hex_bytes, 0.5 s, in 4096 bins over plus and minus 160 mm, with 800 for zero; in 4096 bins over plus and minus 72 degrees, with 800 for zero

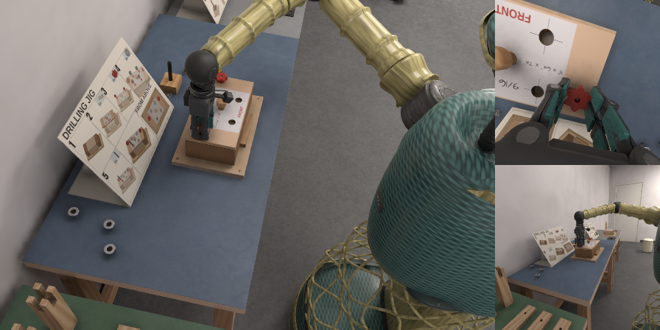R -61 980 887, 0 100 0, -21 0 -98, 38. Base. Camera 1115, 6 79 61, 100 -7 0

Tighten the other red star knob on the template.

7F97F68017F7804E13BF0800800800
